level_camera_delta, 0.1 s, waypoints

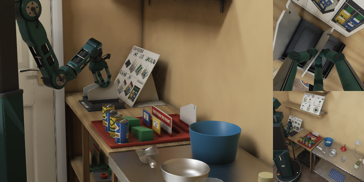R -160 479 2293, 30 94 18, 36 7 -93, 0, tips 0 -12 153, 6 3 152, -6 3 151. Base. Camera 587, 0 22 98, 100 -1 0

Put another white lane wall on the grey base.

R500505500500500500501t500499500i501501500m499500500 B501500501
